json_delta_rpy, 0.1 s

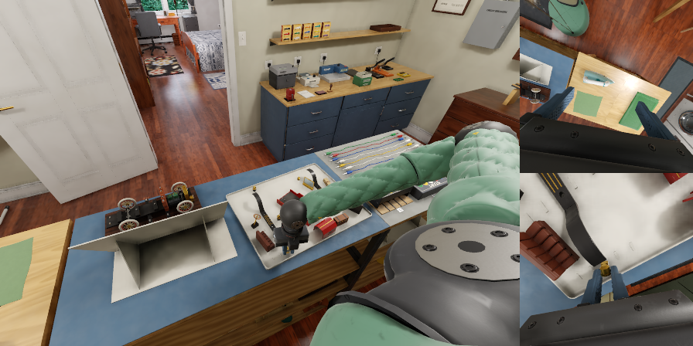R 429 -375 30, 0 0 -100, -42 -91 0, 17. L 469 650 656, 0 0 -100, 0 100 0, 110. Base. Head -34 41. Camera 127 -45 790, 62 -42 -66, -56 -83 0

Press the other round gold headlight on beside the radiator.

{"right": {"position": {"x": 0.4, "y": -0.2, "z": 13.0}, "grip": 0.07}, "left": {"position": {"x": 0.1, "y": -0.3, "z": 0.1}}}
